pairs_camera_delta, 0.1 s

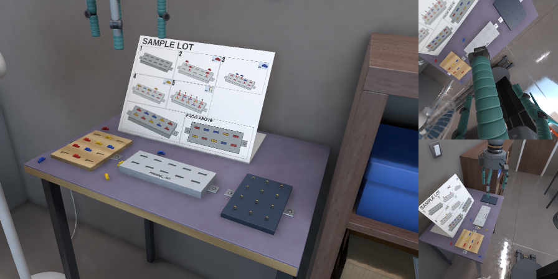R -151 -181 579, -4 89 46, 90 23 -37, 128. Base. Camera 441, 4 -89 -46

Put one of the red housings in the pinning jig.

position x=+0 y=+6 z=+3 | base forward=+0 left=+0 turn_left=+0.0
